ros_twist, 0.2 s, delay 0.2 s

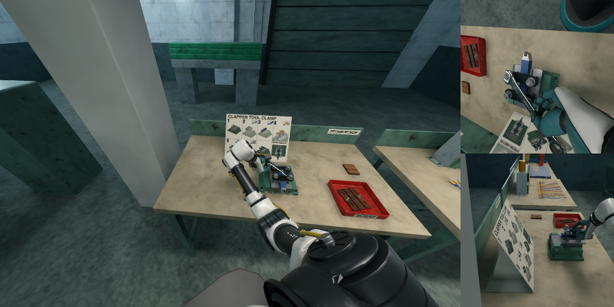R 453 -522 1026, 26 -93 -27, -34 17 -92, 0, tips 24 51 118, 28 69 125, 8 58 121, -10 40 67, -22 39 59. Base. Camera 61 -47 1568, 65 -41 -65, -53 -85 0

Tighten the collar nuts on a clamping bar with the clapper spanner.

twist: {linear: {x: 0.001, y: -0.002, z: 0.000}, angular: {x: 0.00, y: 0.00, z: 0.00}}
gripper: {position: 0.000}
thumb: {thumb_x: 0.000, thumb_y: 0.000, thumb_z: 0.000}
index: {index_x: 0.000, index_y: 0.000, index_z: 0.000}
middle: {middle_x: 0.000, middle_y: 0.000, middle_z: 0.000}
ring: {ring_x: 0.000, ring_y: 0.000, ring_z: 0.000}
little: {little_x: 0.000, little_y: 0.000, little_z: 0.000}
cmd_vel: {linear: {x: 0.000, y: 0.000}, angular: {z: 0.00}}
